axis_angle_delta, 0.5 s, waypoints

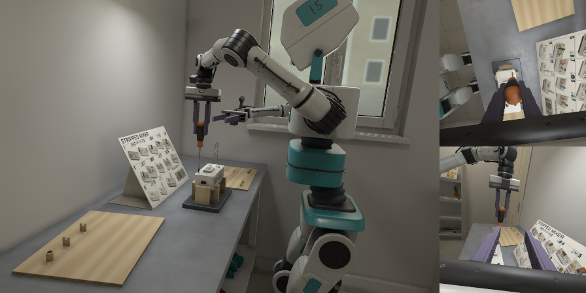R 453 -226 329, 30 95 -6, 95 -30 1, 55. L 475 33 306, 2 2 -100, 100 -4 1, 29. Base. Camera 167 1175 486, 19 -96 -20, -98 -21 6

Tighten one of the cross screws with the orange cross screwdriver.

right position: 0.0 0.0 0.0
left position: 0.1 0.0 -0.7; rotation: -0.01 0.01 -1.00 49.4; gripper: 0.0
base: 0.0 0.0 0.0
